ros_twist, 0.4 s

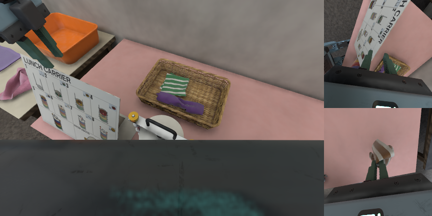R 123 -630 1068, 0 0 -100, -46 -89 0, 9. L 417 276 1141, 0 0 -100, 99 -16 0, 31. Base. Head 0 60. Camera 151 1 1353, 50 0 -87, 0 -100 0

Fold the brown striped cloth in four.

right_twist: {linear: {x: 0.030, y: 0.033, z: 0.000}, angular: {x: 0.00, y: 0.00, z: 0.02}}
right_gripper: {position: 0.006}
left_twist: {linear: {x: 0.000, y: 0.000, z: 0.000}, angular: {x: 0.00, y: 0.00, z: 0.00}}
left_gripper: {position: 0.031}
cmd_vel: {linear: {x: -0.012, y: -0.028}, angular: {z: -0.028}}
head: {pan: 0.00, tilt: 0.00}
